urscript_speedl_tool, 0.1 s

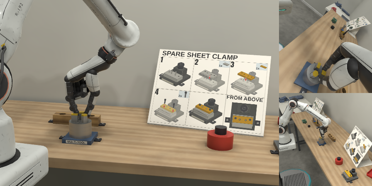R -183 387 1386, 0 100 0, -98 0 17, 5, tips 21 47 177, 23 83 179, 9 64 89, -15 61 79, -32 60 72. Camera 479, 1 23 97, 100 -2 0

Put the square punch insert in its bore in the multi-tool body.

speedl(in_tool([0.000, -0.037, -0.121, 0.00, 0.00, 0.13]), a=5)
rq_move(239)
set_thumb([0.000, -0.020, 0.000])
set_index([-0.004, 0.030, 0.000])
set_middle([0.000, -0.005, 0.011])
set_ring([0.002, -0.007, 0.012])
set_little([-0.003, -0.005, 0.010])
